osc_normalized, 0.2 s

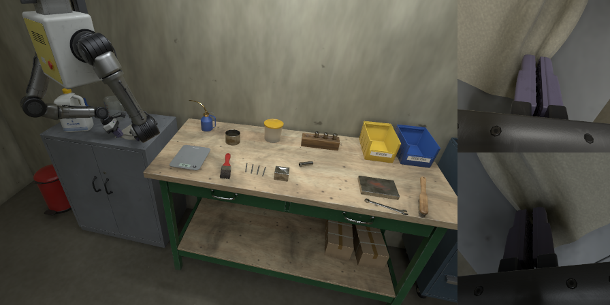R 255 29 20, -2 49 -87, 99 14 6, 4. L 193 143 20, 36 -26 -90, -67 -74 -6, 3. Base. Camera -399 -1406 869, 59 59 -55, 70 -71 0

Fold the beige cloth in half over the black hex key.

[0.015, 0.001, 0.001, 0.003, -0.003, 0.000, 1.00, 0.011, 0.012, 0.001, 0.000, 0.000, 0.000, 0.88, 0.000, 0.000, 0.000]
